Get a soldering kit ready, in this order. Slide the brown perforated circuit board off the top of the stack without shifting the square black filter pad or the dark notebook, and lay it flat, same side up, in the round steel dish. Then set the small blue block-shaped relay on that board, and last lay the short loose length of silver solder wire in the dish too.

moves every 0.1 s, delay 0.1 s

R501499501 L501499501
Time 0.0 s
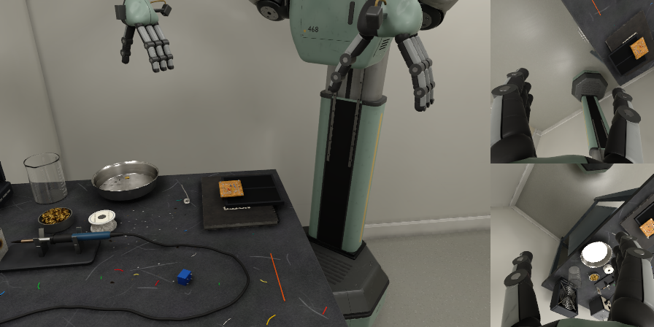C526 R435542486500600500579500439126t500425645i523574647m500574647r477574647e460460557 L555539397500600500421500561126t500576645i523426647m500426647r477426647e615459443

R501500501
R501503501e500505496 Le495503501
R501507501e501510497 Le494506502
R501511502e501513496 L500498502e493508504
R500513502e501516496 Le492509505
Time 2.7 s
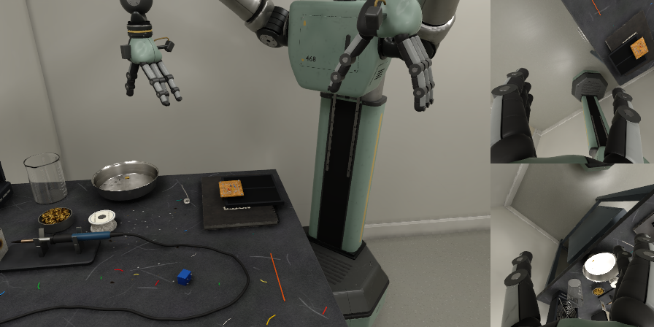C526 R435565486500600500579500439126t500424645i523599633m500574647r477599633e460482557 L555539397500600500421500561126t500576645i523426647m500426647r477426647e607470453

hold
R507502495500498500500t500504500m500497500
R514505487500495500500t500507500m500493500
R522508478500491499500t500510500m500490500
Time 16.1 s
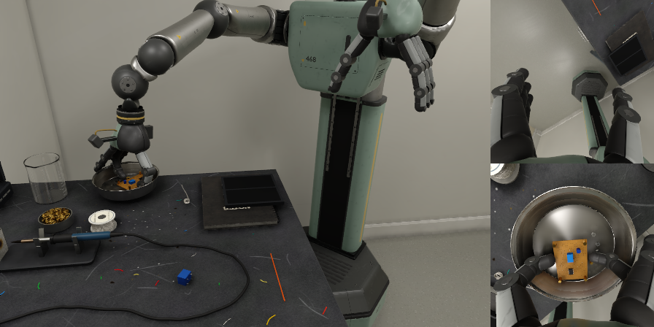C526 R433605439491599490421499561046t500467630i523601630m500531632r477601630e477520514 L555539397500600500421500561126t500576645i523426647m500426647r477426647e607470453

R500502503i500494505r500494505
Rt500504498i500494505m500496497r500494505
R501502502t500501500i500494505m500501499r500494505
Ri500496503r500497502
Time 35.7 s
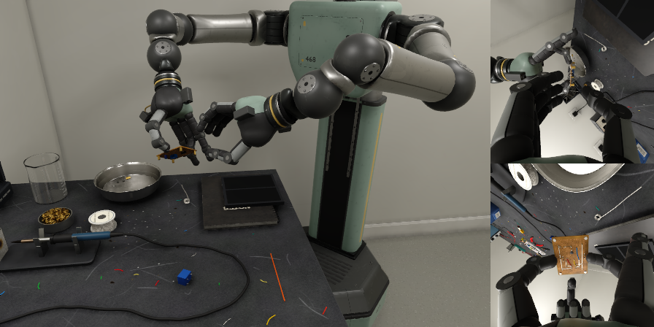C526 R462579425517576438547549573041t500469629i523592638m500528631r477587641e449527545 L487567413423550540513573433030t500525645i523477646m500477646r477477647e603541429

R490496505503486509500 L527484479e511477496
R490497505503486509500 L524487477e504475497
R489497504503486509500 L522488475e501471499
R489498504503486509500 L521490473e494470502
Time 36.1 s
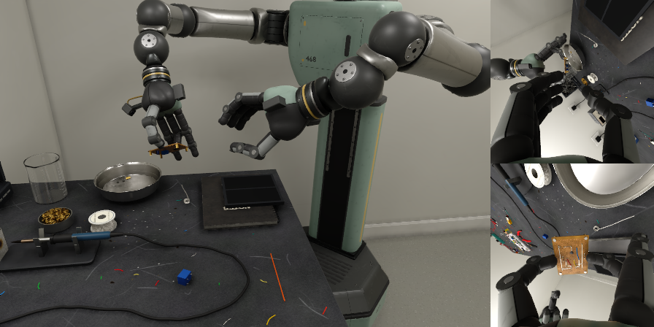C526 R458578427520582445522551583041t500469629i523592638m500528631r477587641e452520540 L499561403423550540513573433030t500524645i523477646m500477646r477477647e608531427

R490499505503486509500 L520492473e486472503
R489500505503486509500 L516493478e485476504
R489501505503486509500 L512494485e486482504
R490501505503486509500 L507496493
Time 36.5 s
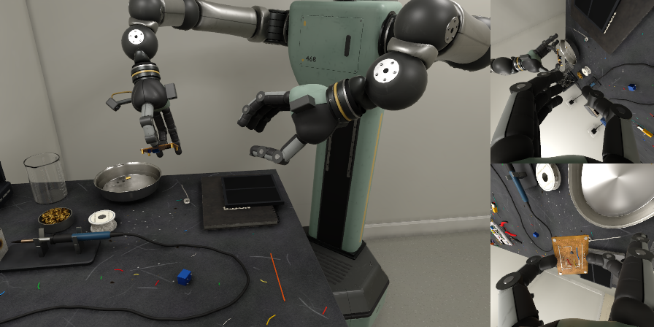C526 R453578428519586454497548588041t500469629i523592638m500528631r477587641e457515535 L507557391423550540513573433030t500524645i523477646m500477646r477477647e605521428

R489501506503486509500
R490502506503486508500
R489502505503485509500
R490502505503486509500
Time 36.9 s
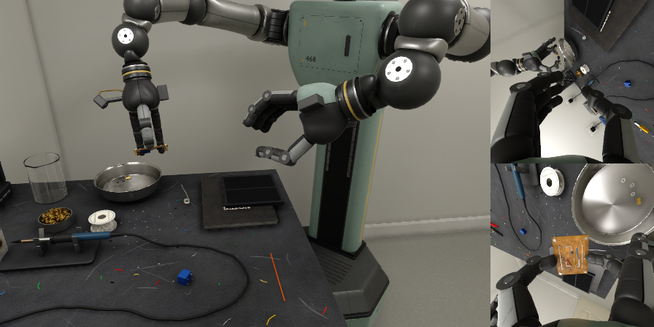C526 R448579430517591462471542586041t500469629i523592638m500528631r477587641e463511529 L508557390423550540513573433030t500524645i523477646m500477646r477477647e604520429

R490502506503486509500 L501500503
R490502506503485509500
R490503506503485509500
R491503505503486509500
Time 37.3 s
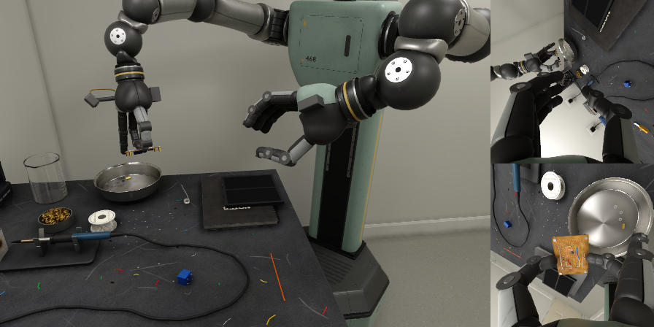C526 R442581432512594469447532579041t500469629i523592638m500527631r477587641e470509522 L508557390423550540513573433030t500524645i523477646m500477646r477477647e604520429

R491503505503486509500
R491504506503485509500
R492506506502486509500
R493507507502486509500
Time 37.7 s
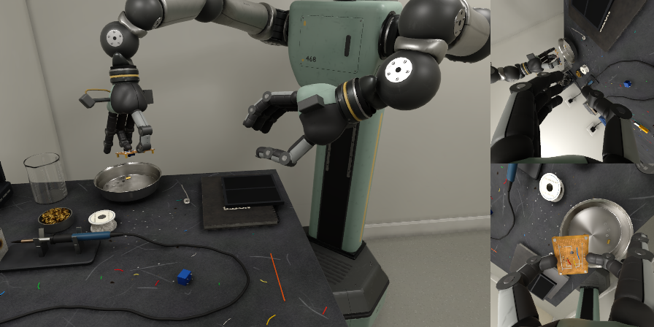C526 R438582433505597476427521566041t500469629i523592638m500527631r477587641e474509519 L508557390423550540513573433030t500524645i523477646m500477646r477477647e604520428

R492507507503486509500
R492507506503486509500
R493508505503485509500
R493508505503485509500
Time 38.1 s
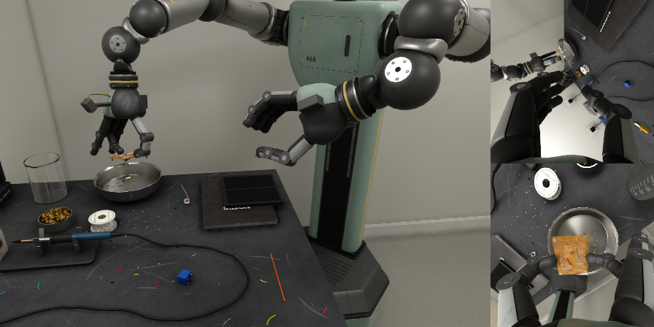C526 R434586435497598480413507549041t500469629i523592638m500527631r477587641e475509518 L508557390423550540513573433030t500524645i523477646m500477646r477477647e604520428

R492507506503486509500
R493506506502488508500
R495505505501490506500
R497503504501494504500
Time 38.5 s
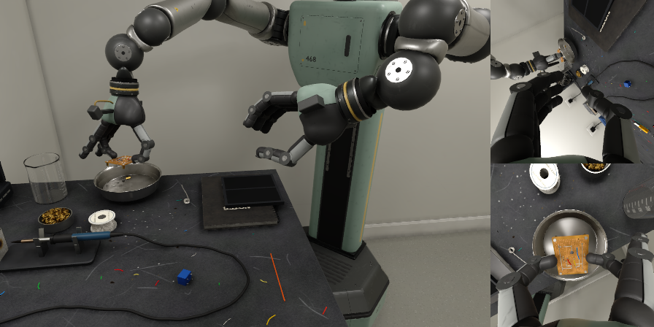C526 R431589436489598483405494530041t500469629i523592638m500527631r477587641e475507519 L508557390423550540513573433030t500524645i523477646m500477646r477477647e604520428

hold
hold
hold
hold
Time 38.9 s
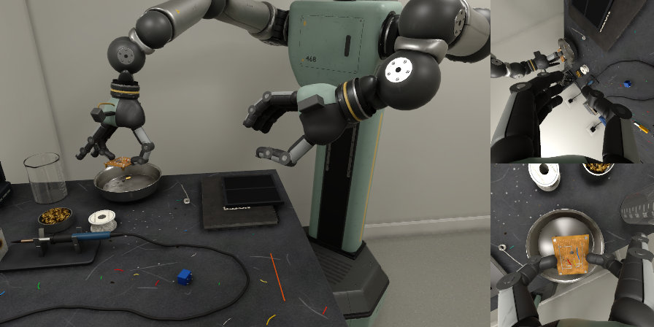C526 R430590436487598483404492527041t500469629i523592638m500527631r477587641e475507519 L508557390423550540513573433030t500524645i523477646m500477646r477477647e604520428

hold
R500500503 L500499505
hold
R501500503
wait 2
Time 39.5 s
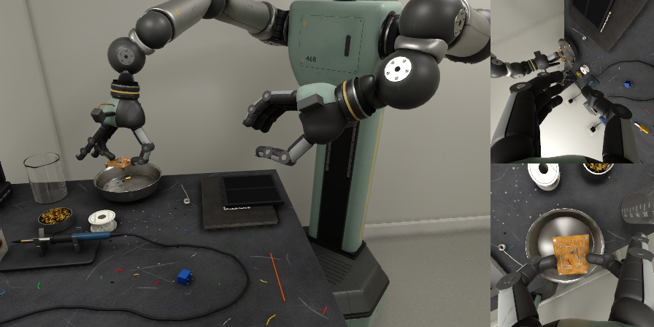C526 R430590437487598483404492527041t500469629i523592638m500527631r477587641e475507519 L508557390423550540513573433030t500524645i523477646m500477646r477477647e605520428

R504505506499505500500
R508511510499510500500
R507513510500509500500e494509502
R504511507500506500500e496513499
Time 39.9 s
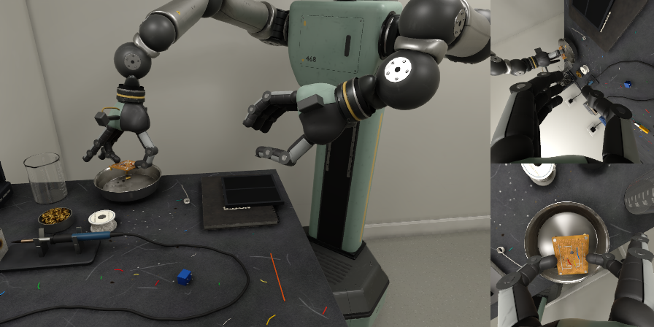C526 R432594439485597484407492536041t500469629i523592638m500527631r477587641e472507521 L508557390423550540513573433030t500524645i523477646m500477646r477477647e605520428

R503511505
R502510503
R501510502
R501510502
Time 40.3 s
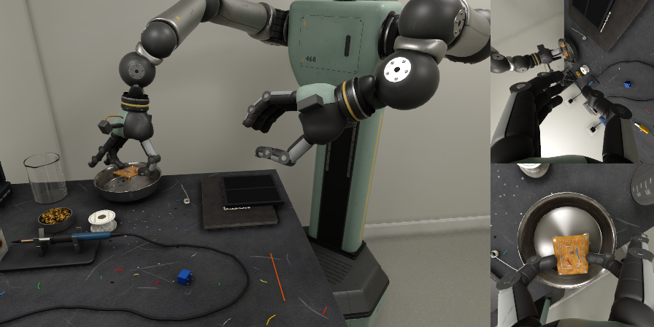C526 R433599440485598484408492539041t500469629i523592638m500527631r477587641e471510521 L508557390423550540513573433030t500524645i523477646m500477646r477477647e605520428

R500509502
R500508502
R500505502
hold
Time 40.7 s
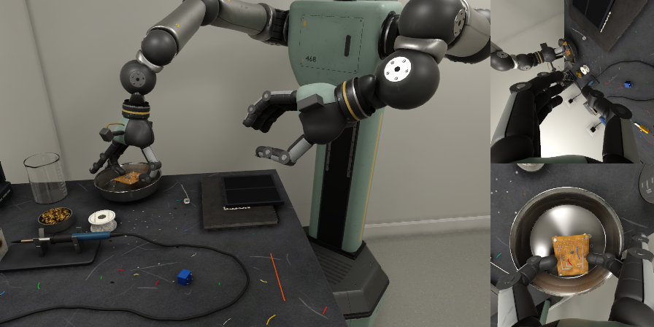C526 R433602439485598484408492539041t500469628i523592638m500528631r477587641e470512521 L508557390423550540513573433030t500524645i523477646m500477646r477477647e605520428

hold
hold
Lt500503501i500495502m500497501r500495501
Lt500515504i500481504m500485504r500483503
Lt500530505i500455501m500467504r500455501
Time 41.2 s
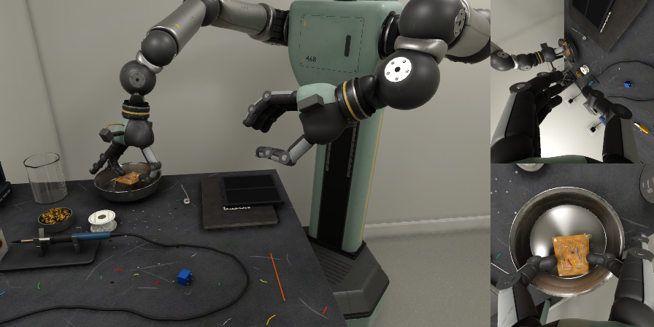C526 R433602439485598484408492539041t500469628i523592638m500528631r477587641e470512521 L508557390423550540513573433037t500528646i523472648m500473648r477472648e605520428

Lt500542501i500433487m500457500r500433487
Lt500539497i500440480m500463496r500439480
hold
Lt500515495i500484488m500490497r500483489
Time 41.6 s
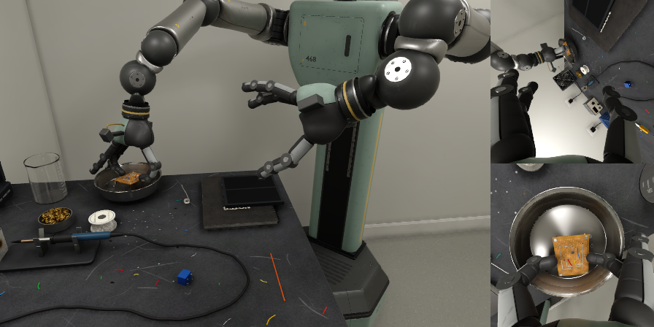C526 R433602439485598484408492539041t500469628i523592638m500528631r477587641e470512521 L508557390423550540513573433121t500569648i523404635m500430648r477405634e605520428

Lt500507497i500493494r500493495
hold
Rt500502500i500501499r500502499 L498501502499498499500t500499499m500503500r500499499
Rt500499503i500504497m500499501r500508495 L494504498496495497500t500494500m500507500
